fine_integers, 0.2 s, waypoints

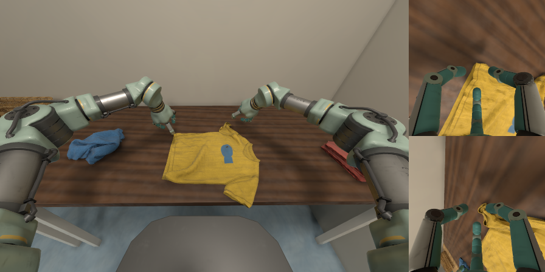R 751 -188 897, 60 25 -76, -80 17 -58, 39, tips 0 -27 147, 24 14 147, -24 14 147. L 661 175 888, 39 -8 -92, 79 -48 38, 48, tips 0 33 146, 28 -16 146, -28 -16 146. Base. Head 0 40. Camera 112 0 1293, 76 0 -65, 0 -100 0
75067,-18774,89729,-16564,18124,-3077,3866,0,-2706,14661,2389,1395,14686,-2357,1372,14652,66102,17454,88847,24556,14208,4333,4841,0,3257,14624,2752,-1576,14620,-2804,-1609,14614,0,0,0,5,6994

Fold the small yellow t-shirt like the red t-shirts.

71678,-19388,91143,-18459,18184,-3376,3878,0,-2795,14678,2384,1380,14691,-2386,1394,14653,63820,17240,90117,25131,14504,3748,4833,0,3304,14640,2746,-1561,14625,-2820,-1606,14608,2,-1,0,3,6993
